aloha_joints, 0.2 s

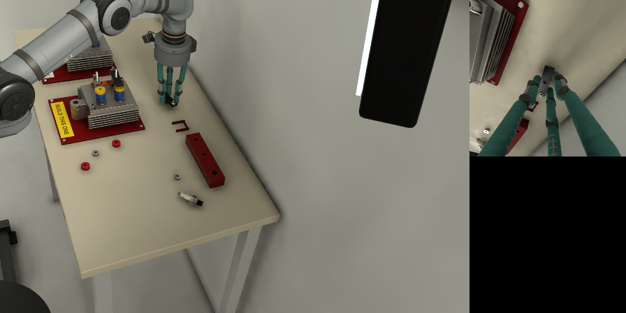R joints -6 -21 66 48 -22 78 21, 666 243 885, 0 0 -100, 28 96 0, 32. Torso joints 781. Base. Camera 224 -830 1808, 40 59 -70, 89 -42 15
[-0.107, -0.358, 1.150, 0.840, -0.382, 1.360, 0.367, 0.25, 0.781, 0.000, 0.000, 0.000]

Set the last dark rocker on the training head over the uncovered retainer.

[-0.089, -0.388, 1.063, 0.887, -0.400, 1.411, 0.074, 0.20, 0.781, 0.000, 0.000, 0.000]
